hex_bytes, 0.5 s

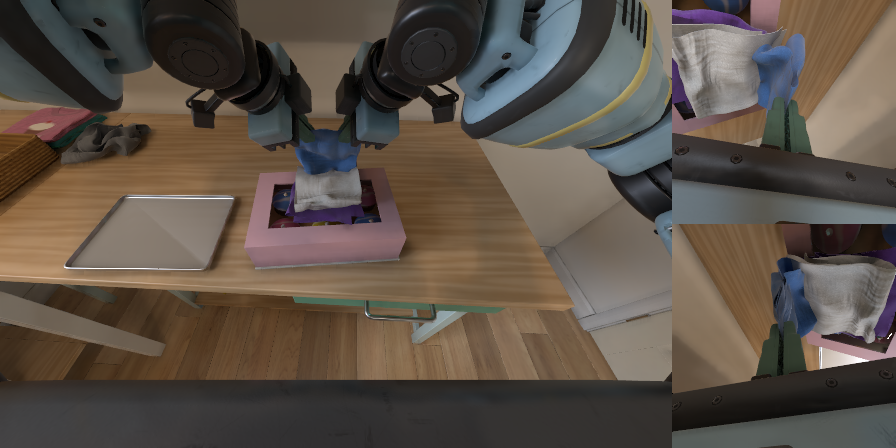R 17 206 356, -32 79 53, 2 56 -83, 2. L -49 205 356, 32 78 55, -4 -56 83, 2. Base. Head 0 52. Camera 401, 0 79 62, 100 0 0

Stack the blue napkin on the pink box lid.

80995282F82D8017F6FEF8146AF8337D27FC80EFD3800800800800800
